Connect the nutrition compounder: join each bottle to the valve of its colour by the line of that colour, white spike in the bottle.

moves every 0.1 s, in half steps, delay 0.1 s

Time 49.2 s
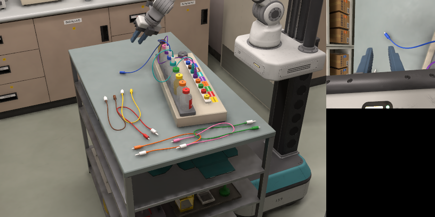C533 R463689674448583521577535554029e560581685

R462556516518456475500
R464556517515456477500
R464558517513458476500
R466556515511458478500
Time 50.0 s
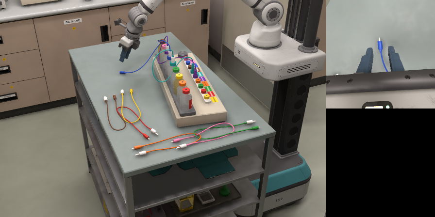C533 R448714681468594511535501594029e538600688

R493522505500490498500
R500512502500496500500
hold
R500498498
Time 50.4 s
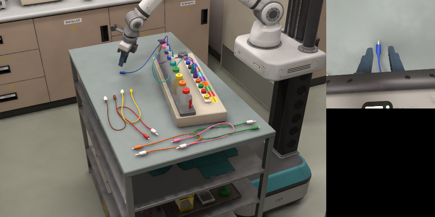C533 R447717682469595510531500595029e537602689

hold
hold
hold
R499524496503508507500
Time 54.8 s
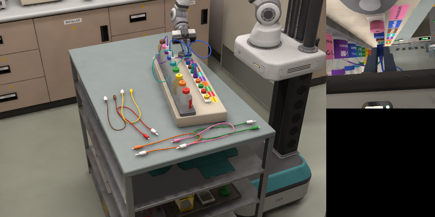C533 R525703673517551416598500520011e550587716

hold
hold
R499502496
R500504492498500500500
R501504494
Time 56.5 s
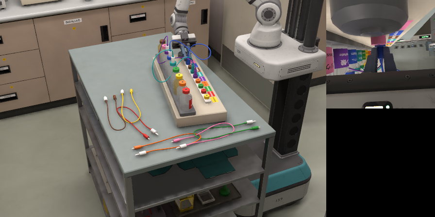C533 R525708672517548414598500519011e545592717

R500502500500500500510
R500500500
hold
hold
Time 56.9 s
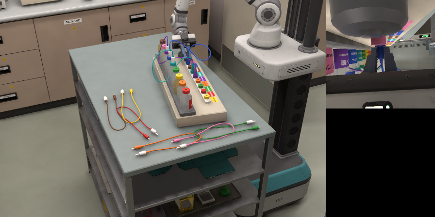C533 R525708672517548414598500519021e545592717

R499496504
R494484529
R488468555502500500500
R474444572510496500500
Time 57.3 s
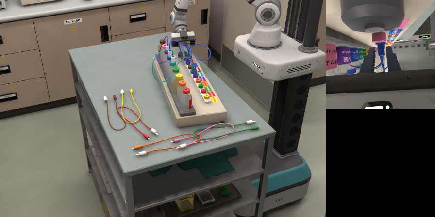C533 R524705678517548414598500519021e548590720

R460424573524492501509
R444414553540488502500
R426416531553486503500
R405440506559488502500
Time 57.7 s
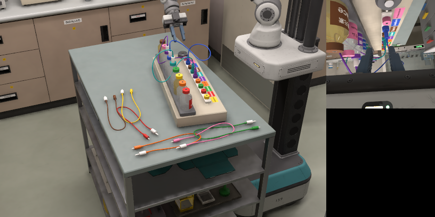C533 R511687690522570432596495527030e561579716

R388470486563492503500
R387500464561494503500
R396520443559496502500
R412538424554500503500
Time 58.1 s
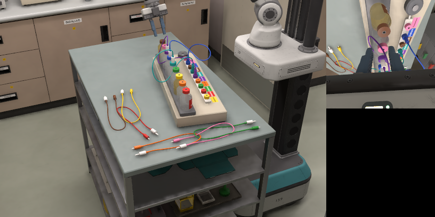C533 R488685684524593472595484527030e554583702

R427550411550502507500
R438556405547502508500
R445558404545504512500
R451562404544504515500
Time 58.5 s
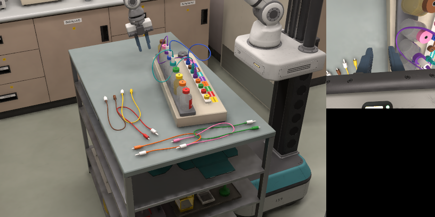C533 R472698662516598511597482518030e543596683

R455562404545504518500
R459562405542504521500
R463562412538504522500
R474556431532504521500
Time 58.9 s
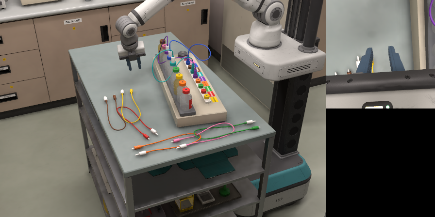C533 R464709644504593538599491512030e537616662

R483548447524502520500
R490536469516500514500
R495526487507500506500
R499514496
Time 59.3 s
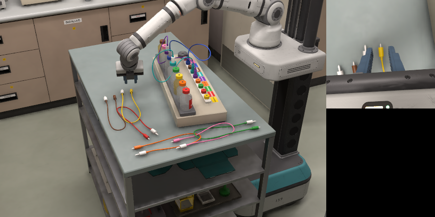C533 R461718636495587550599500510030e536629653

R500504500500500500500
R502500500
hold
R500504500
R502522500
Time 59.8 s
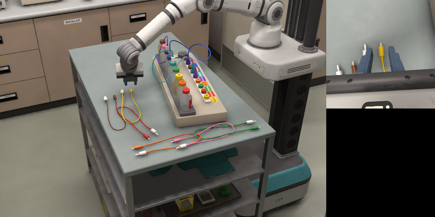C533 R461718636495587550599500510030e536630653

R502542502
R502546502
R500536500
R500520500
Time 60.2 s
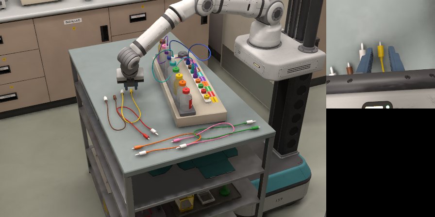C533 R461727636495587550599500510030e534634652

R500510500500500500470
hold
hold
hold
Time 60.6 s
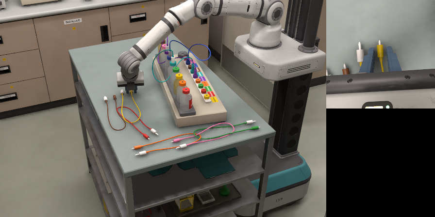C533 R461728636495587550600500510014e534636652

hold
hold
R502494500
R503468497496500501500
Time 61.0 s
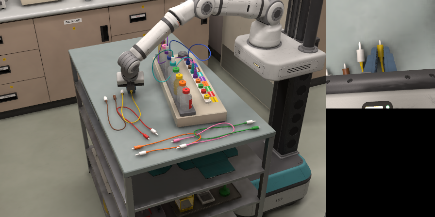C533 R461728636495587550599500510012e534635652

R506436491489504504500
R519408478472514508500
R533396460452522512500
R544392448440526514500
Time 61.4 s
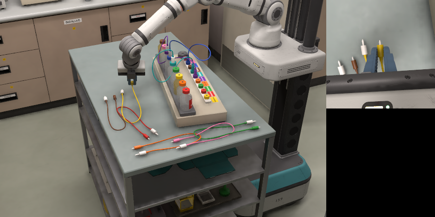C533 R466707630493596526600508497012e541614657

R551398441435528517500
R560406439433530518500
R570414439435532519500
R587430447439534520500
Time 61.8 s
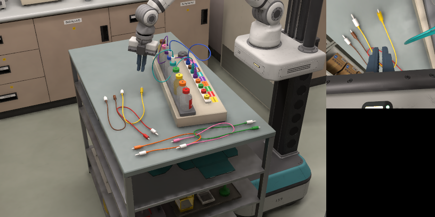C533 R480688617479596481594514468000e559587668

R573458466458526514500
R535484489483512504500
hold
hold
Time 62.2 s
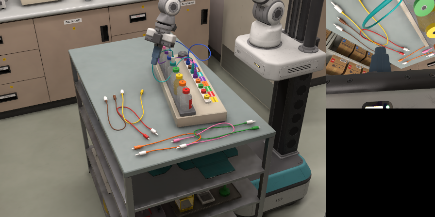C533 R487684614473592471590513458000e569578673

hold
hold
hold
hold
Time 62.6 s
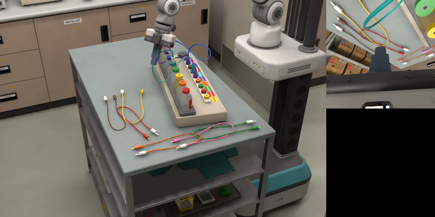C533 R487684614473592471590513458000e569579673

hold
R478514508514494493530
R452532516532488484500
R431552526547486479500
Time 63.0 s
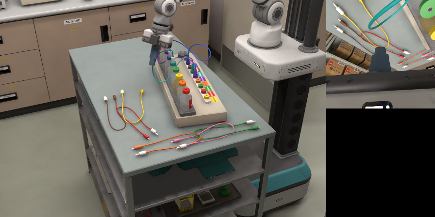C533 R482687616480596481592512464006e562584670

R431560536558484478500
R449564548562484478500
R470570555562486478500
R491570553558488480500
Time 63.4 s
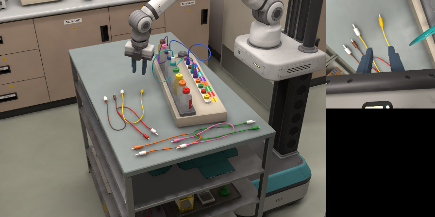C533 R471702626496597523598508480030e545607658

R504566546553490481500
R511556535545492483500
R513548525534494487500
R509536514520496494500
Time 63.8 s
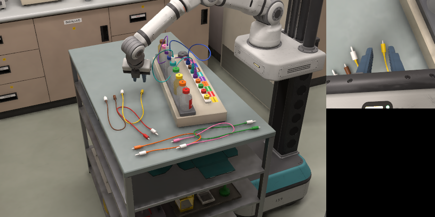C533 R472715634506583556599500489030e539626650

R505526507509498498500
R502512502
hold
hold
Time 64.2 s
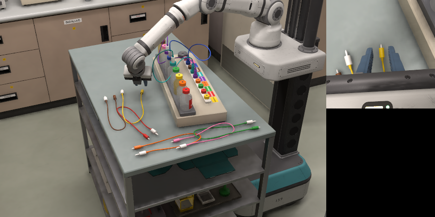C533 R473718635506582557599500489030e538630649

hold
hold
R502522500500498500500
R502544500
R502546500
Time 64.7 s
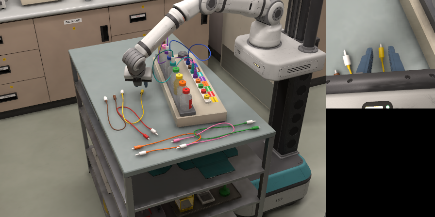C533 R473723635506582557600500490030e537632649

R500534500
R500520500
R500510500500500500470
hold
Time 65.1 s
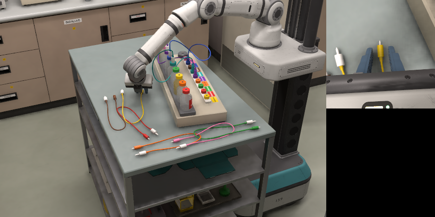C533 R473728635506582558599500490022e537635648

hold
R500500500
hold
hold
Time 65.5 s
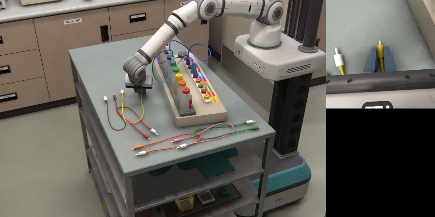C533 R473728635506582558599500490012e537635648

R500494500498500500500
R498466498496502501500
R495430493489504506500
R492400482467512511500
R492384472445522517500
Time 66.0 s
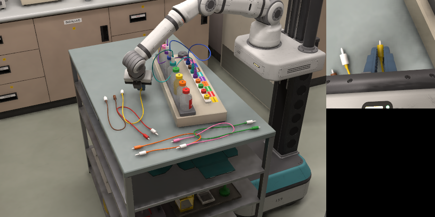C533 R472718633505586551599502488012e539623652

R506378462434526521500
R525382452432528522500
R545392444429528524500
R561406445429530524500
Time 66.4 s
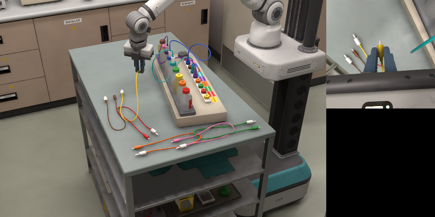C533 R476690622493600498593506463012e554592667

R585430455434534523500
R608456462440536522500
R619478468454538523500
R618494474467540522500
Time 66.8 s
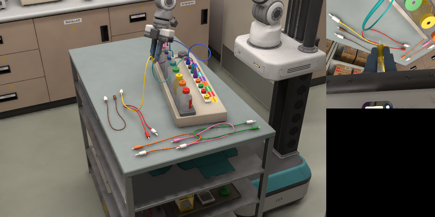C533 R498679614469587462578500437012e578572678

R615510471473538523500
R609522468477536524500
R601538460479538524500
R592552454481540522500
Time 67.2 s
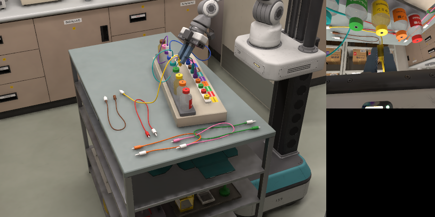C533 R522683607443572460556499417011e593568675

R579562454485544521500
R568564459491546521500
R556558469499540516500
R541550478499530512500
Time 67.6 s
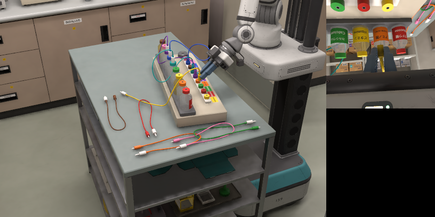C533 R536695600424560475530499405011e597578651

R522540490499516506500
R507532497
R500516500500500500500
hold
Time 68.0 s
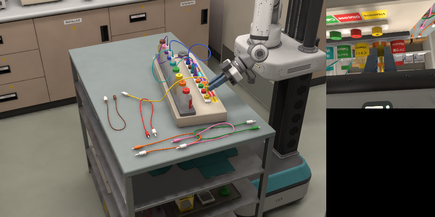C533 R540703598419557483520500402011e598584642

R500500500
hold
hold
hold
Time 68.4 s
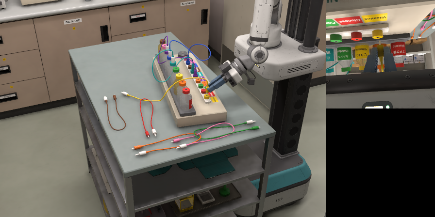C533 R540704598419556483520500402011e598584642

hold
hold
hold
hold
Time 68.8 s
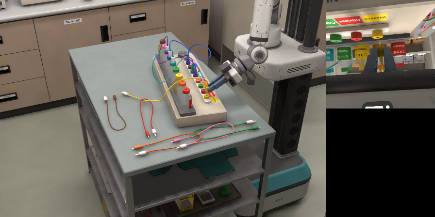C533 R540704598419556483520500402011e598584642

hold
hold
hold
R502502502
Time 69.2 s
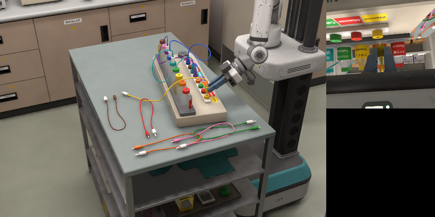C533 R540704598419556483520500402011e598584642

R501504506
R499506504
R500506502
R500508500
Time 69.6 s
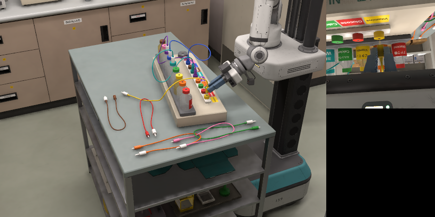C533 R540705598419556483520500402011e597585641

R500512500
R500516500
R500518500
R500524500
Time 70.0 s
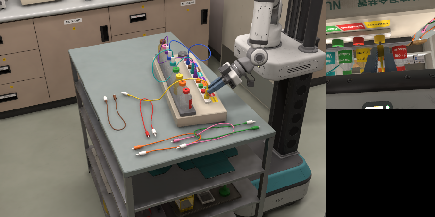C533 R540707599419556483520500402012e597587639

R500528500
R500522500
hold
hold
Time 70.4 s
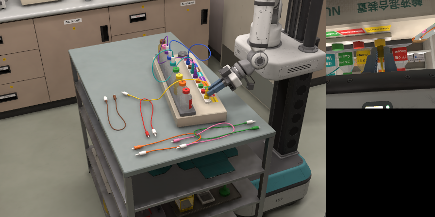C533 R540708599418554483520500402012e596588637

hold
hold
R500510500501500496500
R500502500500500498510
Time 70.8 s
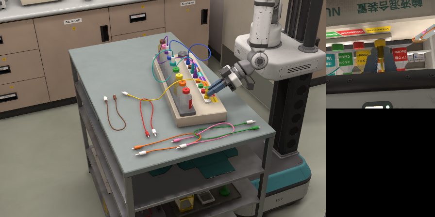C533 R540708599418554483520500402012e597588637

R500500500500500500500
hold
hold
R504496501
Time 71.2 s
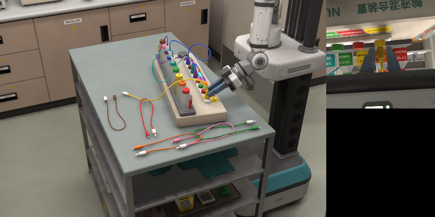C533 R540708599417554483520500402022e597588637

R523484505
R546470506500496498500
R556458487503478497500
R549454461506456493508
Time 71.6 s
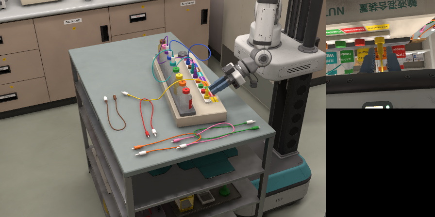C533 R547704599419555480524500403022e602583642

R520466437510440490500
R486480421514432491500
R460488412518428494500
R444488410521428496500
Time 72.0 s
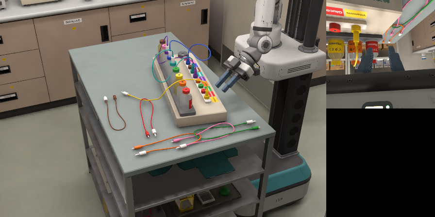C533 R549698584438563452564504423030e597577652

R428488415529436500500
R412490424534444503500
R399492437536454504500
R388496458538460504500
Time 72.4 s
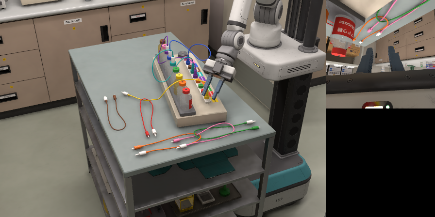C533 R530695565465577446592519466030e584582651

R384500479540462504500
R382506499544462505500
R385516531545464508500
R393520559547468510500
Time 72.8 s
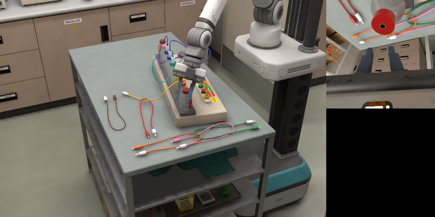C533 R507696563474589462596527498030e569594646

R403522580547472510500
R411524589547472512500
R416526595544474514500
R422524598544476514500
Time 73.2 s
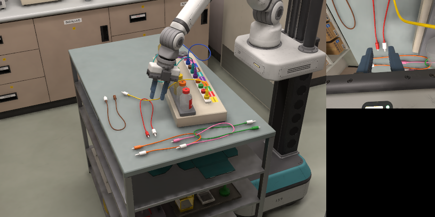C533 R486702580473596488591529530030e559602646

R426524599545476512500
R428524599543474511500
R429526601543474511500
R433526604545476512500
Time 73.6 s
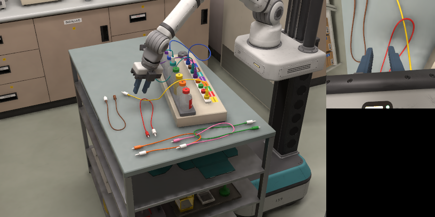C533 R467708605464592516579521558030e551609648

R440526600543478509500
R449526595541478509500
R466526583535480509500
R484526566529484508500
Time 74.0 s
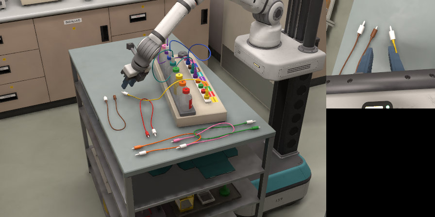C533 R456713624455582534568507573030e545613651

R496524540520490504500
R501520516510496502500
R501512504
hold
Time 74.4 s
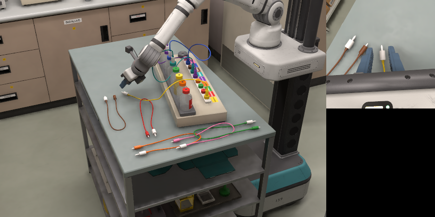C533 R455717631450577541563500578030e544615651

hold
R504522499
R505544497
R505548497
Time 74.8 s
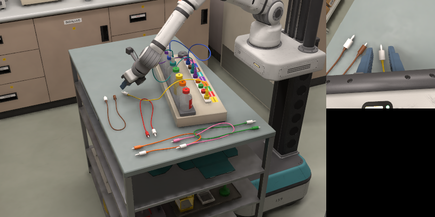C533 R456722631450576541563500578030e543618650

R502536498
R502520500
R500512500500498500470
hold
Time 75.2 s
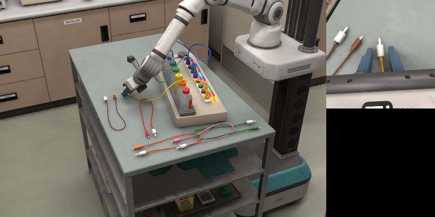C533 R456728631450576540562500578030e542622649

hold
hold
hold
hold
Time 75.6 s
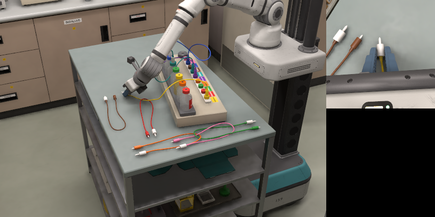C533 R456728631450576540562500578014e542622649

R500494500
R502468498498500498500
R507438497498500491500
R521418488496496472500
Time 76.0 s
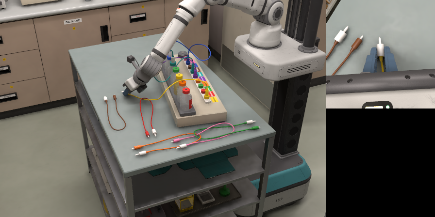C533 R456724630451577540562499578013e543617650

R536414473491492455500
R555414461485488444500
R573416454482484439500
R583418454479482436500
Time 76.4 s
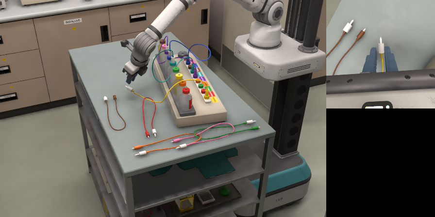C533 R465705624477592531554486583008e547607655

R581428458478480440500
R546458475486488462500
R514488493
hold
